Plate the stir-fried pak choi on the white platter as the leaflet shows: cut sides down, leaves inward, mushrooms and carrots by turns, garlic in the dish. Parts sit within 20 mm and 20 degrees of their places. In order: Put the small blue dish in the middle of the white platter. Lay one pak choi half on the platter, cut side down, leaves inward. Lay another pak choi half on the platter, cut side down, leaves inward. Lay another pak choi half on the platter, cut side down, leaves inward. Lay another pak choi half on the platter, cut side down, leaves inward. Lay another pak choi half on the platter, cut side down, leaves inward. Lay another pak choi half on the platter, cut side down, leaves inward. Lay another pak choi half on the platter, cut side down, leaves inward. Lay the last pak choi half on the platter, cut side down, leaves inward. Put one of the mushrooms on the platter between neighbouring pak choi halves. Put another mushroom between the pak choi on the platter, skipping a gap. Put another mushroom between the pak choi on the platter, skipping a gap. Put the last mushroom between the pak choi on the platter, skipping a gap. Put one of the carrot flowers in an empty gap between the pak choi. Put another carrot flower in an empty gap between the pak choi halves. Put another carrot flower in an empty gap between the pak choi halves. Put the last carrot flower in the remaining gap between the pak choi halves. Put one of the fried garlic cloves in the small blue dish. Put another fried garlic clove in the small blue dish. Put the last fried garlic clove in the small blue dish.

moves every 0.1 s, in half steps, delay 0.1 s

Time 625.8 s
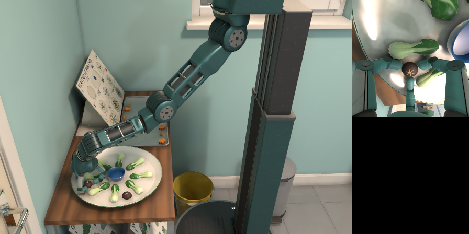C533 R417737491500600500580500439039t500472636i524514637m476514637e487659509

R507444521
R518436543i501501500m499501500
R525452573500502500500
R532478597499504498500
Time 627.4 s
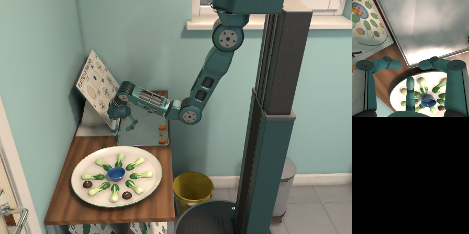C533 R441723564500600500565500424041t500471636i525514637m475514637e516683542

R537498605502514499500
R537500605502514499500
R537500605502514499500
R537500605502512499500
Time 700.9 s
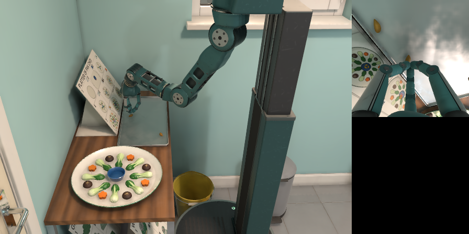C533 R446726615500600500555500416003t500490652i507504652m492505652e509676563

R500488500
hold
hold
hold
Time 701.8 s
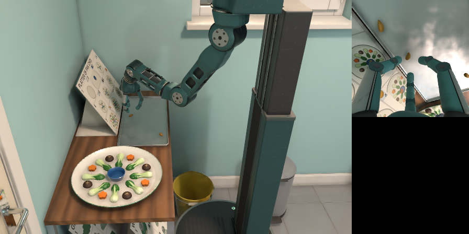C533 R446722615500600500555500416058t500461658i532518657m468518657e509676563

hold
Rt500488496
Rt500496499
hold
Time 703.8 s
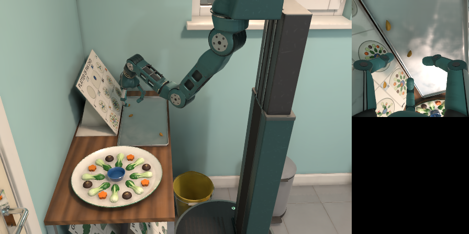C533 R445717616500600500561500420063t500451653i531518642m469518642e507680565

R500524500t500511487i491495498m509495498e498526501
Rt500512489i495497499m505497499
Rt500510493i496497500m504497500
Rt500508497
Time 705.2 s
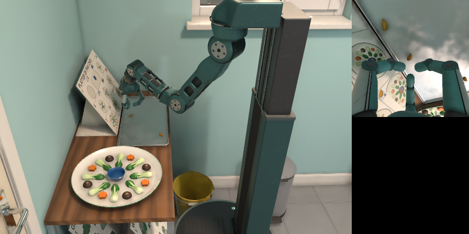C533 R445723616500600500561500420023t500479636i517510636m483510636e507685565

R500568500
R502572499499500498500
R500554500
R500534500
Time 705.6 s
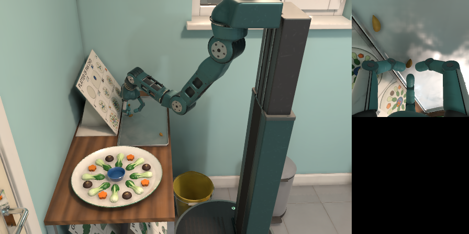C533 R445733616500600500561499420024t500480636i518510636m483510637e508686564

R500518500
hold
R500504500
Rt500502500i498499500m502499500
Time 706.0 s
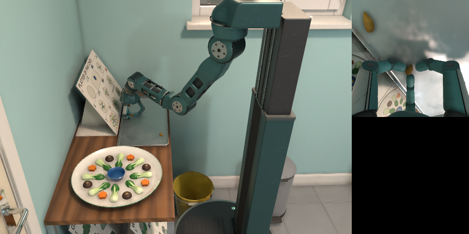C533 R445738616500600500561500420024t500480636i518510636m483510636e509686564

Rt500504500i496498500m504498500
hold
Rt500504501i496498501m504498501
Rt500503501i496498501m504498501
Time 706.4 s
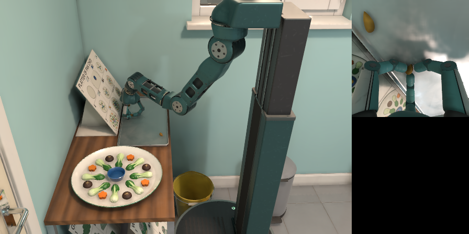C533 R445738617500600500561500420016t500484636i515508636m487508636e509687564

R502504499t500503501i496498501m504498501
Rt500499500i496498500m499500500
Rt500501499i499499499m502499499
Ri498499498m503498498
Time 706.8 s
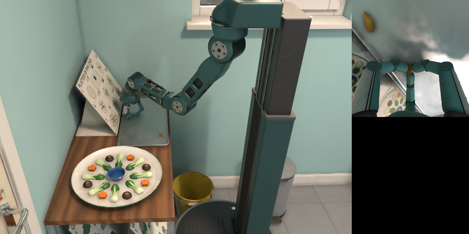C533 R445738617500600500561500420011t500485637i511507637m488507637e509687564

Rt500502499
R502504499
R502496499
R503486501
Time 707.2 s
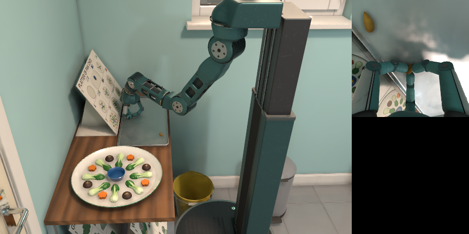C533 R445738616500600500561500420011t500485636i511507636m489507636e509687564

R500468500
R500450500
R500436500
R500434500
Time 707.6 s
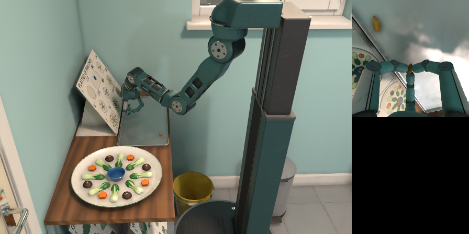C533 R446730616500600500561500420011t500485636i511507636m489506637e508686564

R498456501
hold
hold
hold
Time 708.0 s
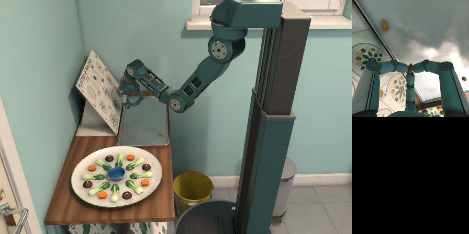C533 R445723617500600500561500420011t500485636i511507636m489506637e507685565

R499500470
R500500440
R500500415
R499500402500498500500
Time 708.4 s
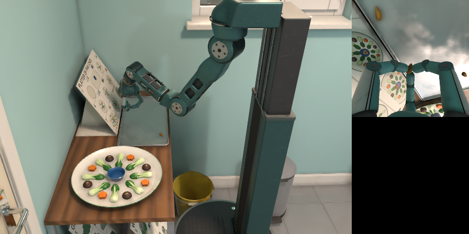C533 R446722608500600500561500420011t500485636i511507636m489506637e508687562

R500500394
R499500393500496500500
R500500394499494498500i499499499m502497497
R500502394499494498500
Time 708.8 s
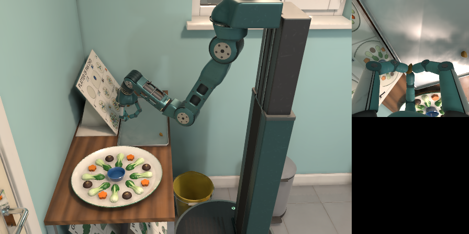C533 R445722585500600501563501422011t500485636i511507636m489506637e512692551

R499502393499494498500
R499500393499492498500
R498500395498490501500
R500500394498490501500
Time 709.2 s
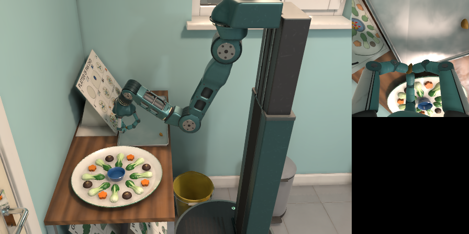C533 R445722562500600501567501425011t500485636i512507636m489507636e516694542

R500500394499490498500
R499500393499490498500
R498500395498490501500i499499500m502497498
R498500395498490501500
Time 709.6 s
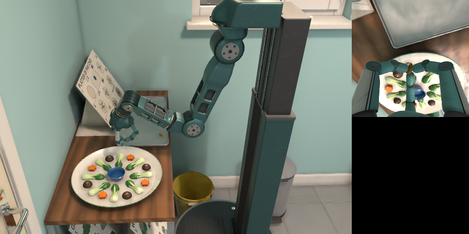C533 R446722539500600501572501431011t500485636i512507636m489507636e517694535

R499500393497488499500
R499500393499488498500
R500502394499490498500
R498506400498492501500
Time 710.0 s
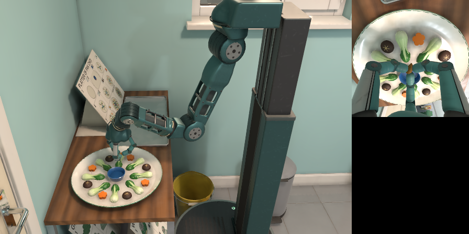C533 R446723516500600501578500437011t500485636i512507637m489507636e515693527

R500522424498494501500
R500534452
R500534479
R500528496
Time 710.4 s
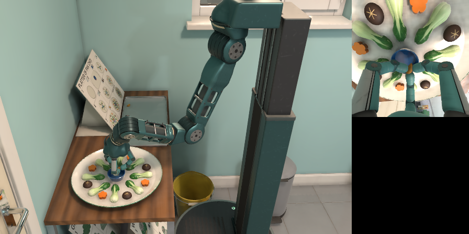C533 R446728501500600501580500440011t500485636i512507637m489507636e514692521

R501520502i499499499m502497498
R500512500i499499499m502498499
R500504500500498500500t500501500i500499500m501499500
Rt500499500i501500500m499500500
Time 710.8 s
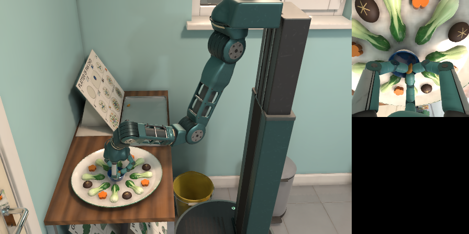C533 R446732501500600500580500440011t500485636i512507636m489507636e515692521

Rt500498500i501501500m499501500
Rt500497500i502501500m498501500
Rt500498500i502501500m498501500
Ri502501500m498501500
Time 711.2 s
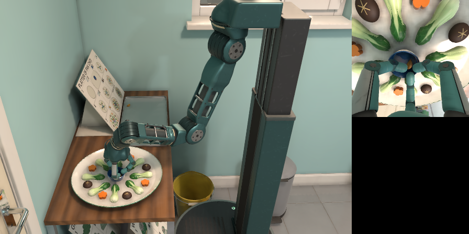C533 R446731501500600500580500440015t500483636i513508637m487507637e515692521

hold
hold
hold
R500484500
R502468503
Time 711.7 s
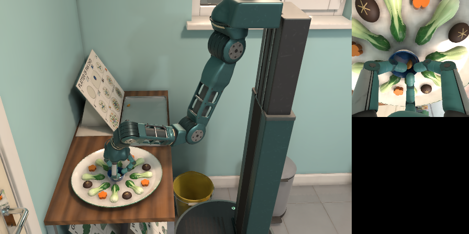C533 R446731501500600500580500440017t500483636i515508637m486508637e515692521

R513460527
R526462554500498500500t500498500i502501500m497502500
R538476575500496500500t500497500i503502500
R546490589500496500500
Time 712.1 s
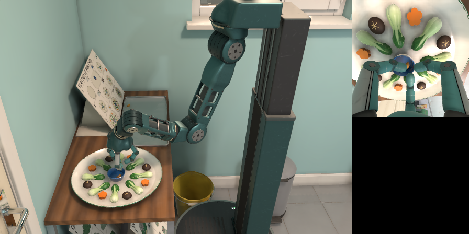C533 R449723509500600500581500441019t500482636i515509637m485509637e517693523

R548498592
R548500592
R549500590502502499500
R547500591502504499500
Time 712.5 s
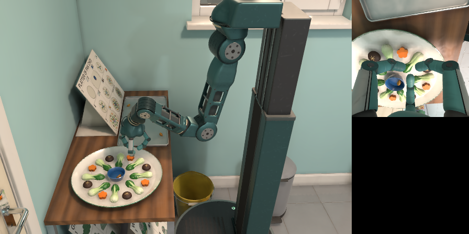C533 R460723529499600500582500442024t500480636i518510637m483510637e528697533

R548500592502506499500
R548500592502508499500
R548500592502510499500
R547500591502512499500
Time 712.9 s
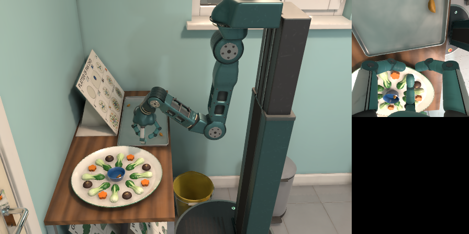C533 R470722549500600500579500438024t500480636i518510637m483510637e539699537

R547500591502512499500
R546500589500514500500
R540502578500512500500
R530500561502510499500
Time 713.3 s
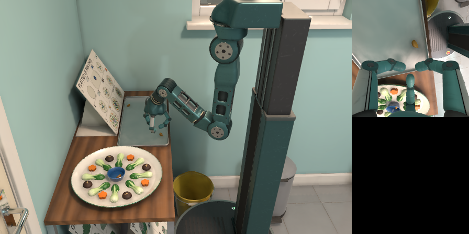C533 R480723569500600499572499431024t500480636i518510637m483510637e545699537

R517500534
hold
R500500500
hold
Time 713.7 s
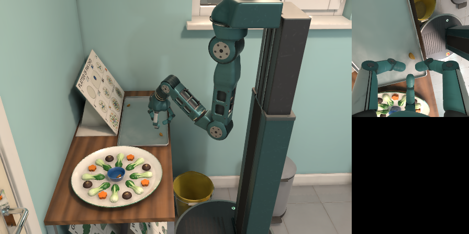C533 R483723575500600500570500429024t500480636i518510637m483510637e545699537

R500504500
R499530503500504500500
R499558503501506502500
R500560500
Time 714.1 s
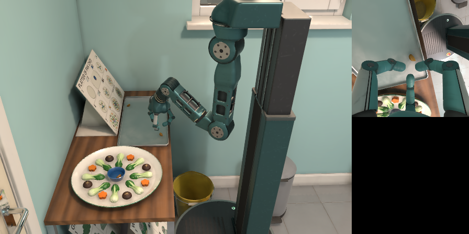C533 R483727575500600500569500427024t500480636i518510637m483510637e546699536

R500546500
R500530500
R498518501
R492510498
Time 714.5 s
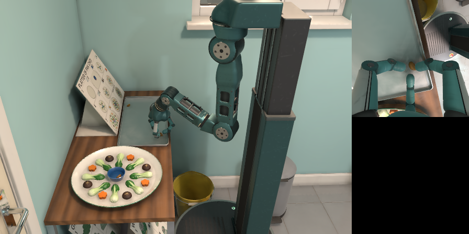C533 R483736575500600500568500427024t500480636i518510637m483510637e551699534

R485506495
R482508492
R482512492
R487512494
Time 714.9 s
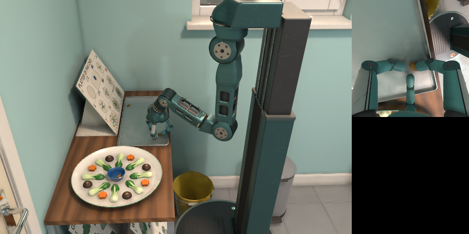C533 R480737574500600501568500427024t500480636i518510636m483510637e550699535

R495506499
hold
Rm499501501
hold
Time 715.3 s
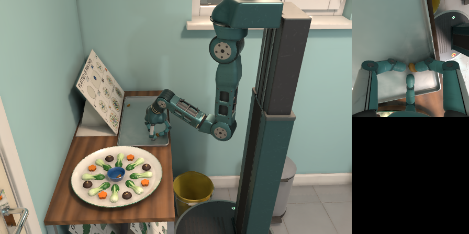C533 R479738574500600500568501427023t500480636i518510636m483510636e549699535

Rt500505501i496498501m504498501
hold
hold
Rt500504500i496498500m504498500
Rt500504500i496498500m504498500
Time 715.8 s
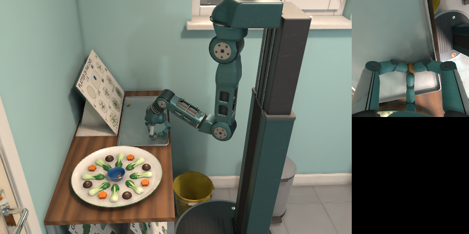C533 R478738574499600500568501427015t500485637i514508636m487508636e549699535

Rt500499500i501500500m504498500
Ri501500500m504498500
Rm504498500
Rt500501500i499500500m501500500
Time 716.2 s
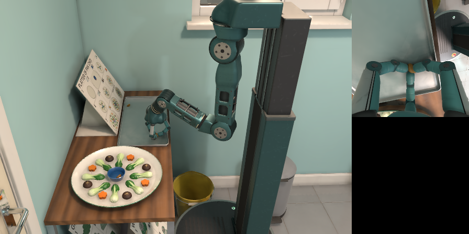C533 R478738574499600501568501427011t500485636i514508636m491505636e549699535

Rt500502499i497498499m501499499
hold
Rm501499499
R502500499
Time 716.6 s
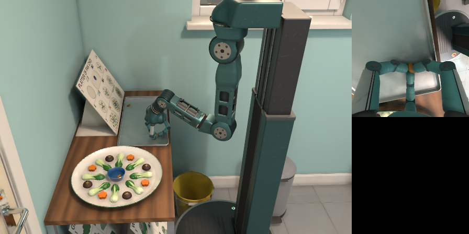C533 R478738574499600500568501427010t500486636i513508636m492505636e549699535

R502492499
R500476500
R500458500
R500442500
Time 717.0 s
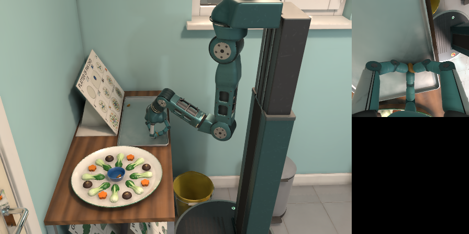C533 R479736574500600500568500427010t500486636i513508636m492505636e548699536

R500432500
R500446500499500498500
R498474501
hold
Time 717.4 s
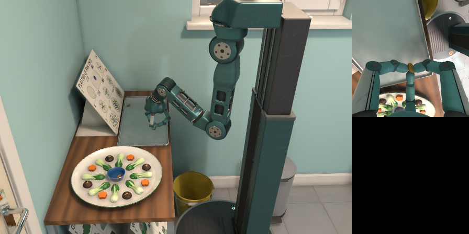C533 R479723574499600500568501427010t500486636i513508636m492505636e543699538

hold
hold
R486500476500496500500
R470500448500492500500
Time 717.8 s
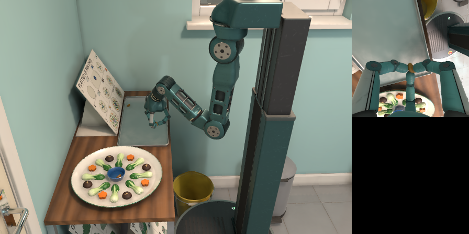C533 R479723574500600500568500427010t500486636i513508636m492505636e542699538

R456500424500488500500
R450500411500486500500
R447500406500486500500
R447500406500486500500
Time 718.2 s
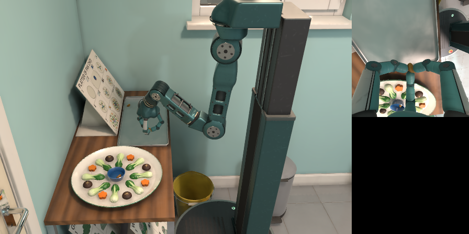C533 R470723559500600501574500433010t500486636i513508636m492505636e539699538

R447500406498488501500i497499498
R448500405498492501500
R448500405498494501500
R448500408497494499500
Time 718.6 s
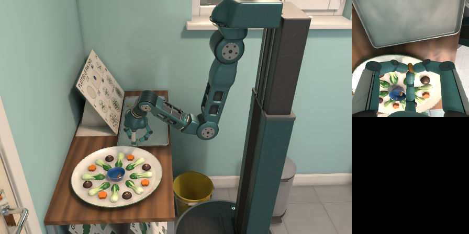C533 R459723538500600501579501439010t500486636i513508636m492505636e530698535

R448498408
R447498406
R447502406
R449506410498502501500
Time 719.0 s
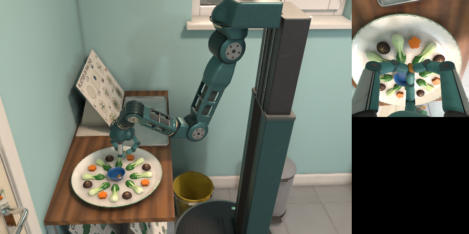C533 R448722518501600500581500441010t500486636i513508636m492505636e517694527

R461520432
R475534457
R489536481
R500528496
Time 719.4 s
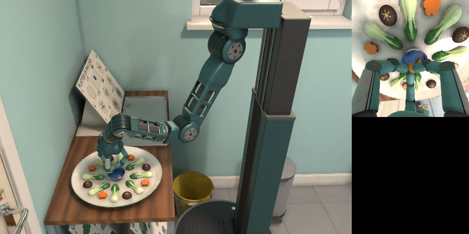C533 R439727502501600500580500440010t500486636i513508636m492505636e509689520

R503520501
R501512502501502502500t500501500i498499498
Rt500501500i499500500m501500500
R500500500500500500500t500499500i501500500m499500500
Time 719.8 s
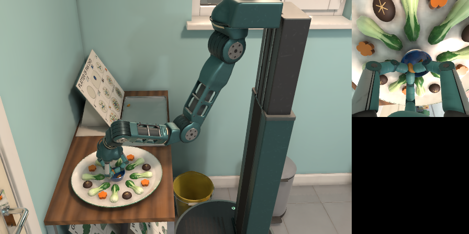C533 R439731502500600500580500440010t500486636i513508636m492505636e510690520

Rt500498500i501501500m499501500
Rt500497500i502501500m498501500
Rm498501500
Rt500499500i501500500m495503500
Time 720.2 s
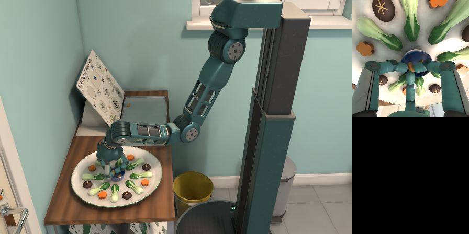C533 R439731502500600500580500440012t500484636i514508636m491505636e510690520

Ri499500500
hold
hold
hold
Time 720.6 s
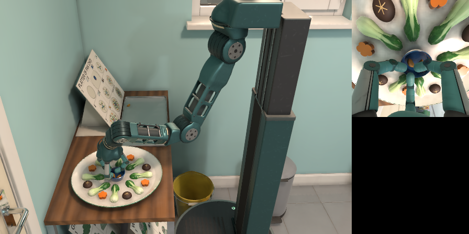C533 R439731502500600500580500440017t500483636i515508636m486508636e510690520

hold
R500484500
R500466504499504503500
R501458518497522511500
R504462532492540518500t500498500i503502500m497502500
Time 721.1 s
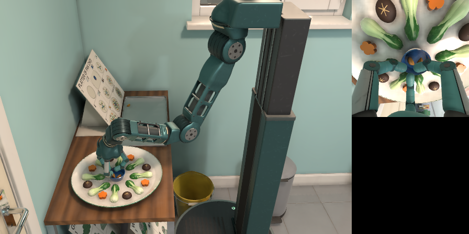C533 R439728502499600500579501439017t500483636i514508636m486508636e510690520

R505476541489552525500t500497500
R503490546485560527500
R503496549484562528500
R504498548481560527500
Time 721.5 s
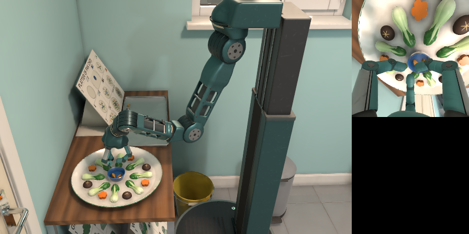C533 R439722510481598495552505415023t500480636i517510636m483510636e514692523

R504498548478560526500
R504498548476560527500
R502496547475560526500
R502496547473558525500
